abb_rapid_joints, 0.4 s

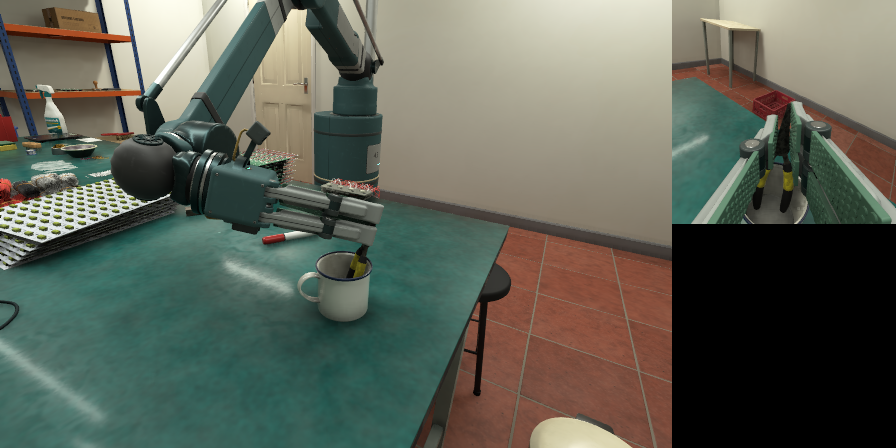R joints 75 73 127 75 109 76, 558 -899 153, 79 55 -25, 60 -79 15, 14. Torso joints 183. Camera 775 -1317 346, -49 78 -39, 84 54 2
MoveAbsJ [74.9,72.9,126.8,74.9,109.2,76.3], vmax, fine, tool0;
g_MoveTo 14.2;
Set_torso [183.3];

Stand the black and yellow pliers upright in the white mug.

MoveAbsJ [74.9,73.8,127.4,74.4,109.1,76.2], vmax, fine, tool0;
g_MoveTo 0.0;
